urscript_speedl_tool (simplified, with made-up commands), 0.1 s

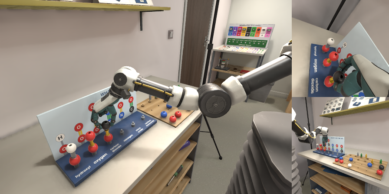R -173 394 517, 0 100 0, -97 0 -24, 29, tips 15 25 124, 23 69 125, 6 70 125, -10 43 56, -22 42 50. Base. Camera 520, -1 46 89, 100 2 0

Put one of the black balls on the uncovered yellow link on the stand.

speedl(in_tool([0.003, -0.005, 0.037, 0.00, 0.00, 0.00]), a=5)
rq_move(216)
set_thumb([0.000, 0.000, 0.000])
set_index([0.000, 0.000, 0.000])
set_middle([0.000, 0.000, 0.000])
set_ring([0.000, 0.000, 0.000])
set_little([0.000, 0.000, 0.000])
set_base([0.000, 0.000, 0.00])
